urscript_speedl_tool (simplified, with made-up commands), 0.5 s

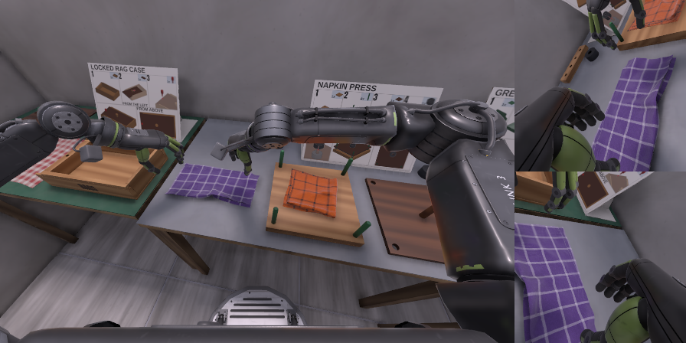R -47 365 359, -3 100 6, -55 -7 83, 53, tips 15 15 125, 21 83 126, 4 83 125, -12 83 122, -27 84 109. L -265 365 355, 6 100 6, -81 8 -59, 54, tips 15 -14 124, 21 -83 126, 4 -83 125, -13 -83 122, -28 -85 109. Base. Head 0 48. Camera 503, 0 74 67, 100 0 0

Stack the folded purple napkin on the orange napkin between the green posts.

right: speedl(in_tool([0.047, 0.201, 0.129, 0.12, 0.05, -1.05]), a=5)
right: rq_move(107)
right: set_thumb([0.000, -0.003, 0.000])
right: set_index([0.002, -0.004, 0.000])
right: set_middle([0.000, 0.000, 0.000])
right: set_ring([0.000, 0.000, 0.000])
right: set_little([0.000, 0.000, 0.000])
left: speedl(in_tool([0.110, -0.099, 0.128, -0.12, 0.04, 1.12]), a=5)
left: rq_move(108)
left: set_thumb([0.000, 0.004, 0.000])
left: set_index([0.000, 0.005, 0.000])
left: set_middle([0.000, 0.002, 0.000])
left: set_ring([0.000, 0.000, 0.000])
left: set_little([0.000, 0.000, 0.000])
set_base([0.000, 0.000, 0.000])
set_head([0.00, 0.00])
